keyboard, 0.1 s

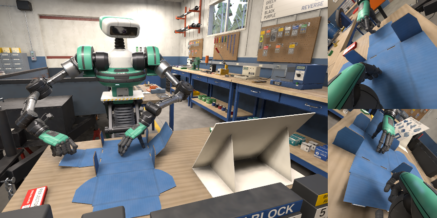R -431 429 702, 16 99 0, 98 -16 -10, 25, tips 16 19 108, 17 74 107, 6 44 73, -10 40 65, -21 39 58. L -153 437 780, -3 100 -2, 86 3 50, 96, tips 15 13 123, 21 -106 124, 4 -105 125, -12 -107 122, -28 -103 103. Base. Camera 1252, 0 29 96, 100 0 0

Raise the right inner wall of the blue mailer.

R> a1 z4
